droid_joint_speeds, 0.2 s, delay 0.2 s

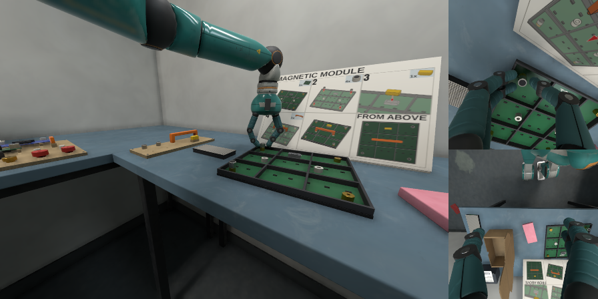R joints 144 77 -63 129 137 -101 2, 290 -150 1085, 0 0 -100, 0 100 0, 126, tips 0 -75 146, 12 74 147, -12 74 147. L joints 116 53 -88 66 -80 82 -28, 641 199 833, 0 0 -100, 42 -91 0, 20, tips 0 19 145, 12 -18 147, -12 -18 146. Torso joints 371. Base. Head 33 16. Camera 172 50 941, 81 52 -27, 54 -84 0

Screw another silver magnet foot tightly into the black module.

[0.00, 0.00, 0.00, 0.00, 0.00, 0.00, 0.00, 0.00, 0.000, 0.000, 0.000, 0.000, 0.000, 0.000, 0.000, 0.000, 0.000, 0.02, 0.04, -0.05, 0.04, 0.04, -0.06, 2.12, 0.84, 0.000, 0.000, 0.000, 0.000, 0.000, 0.000, 0.000, 0.000, 0.000, 0.000, 0.000, 0.000, 0.00, 0.00, 0.00]
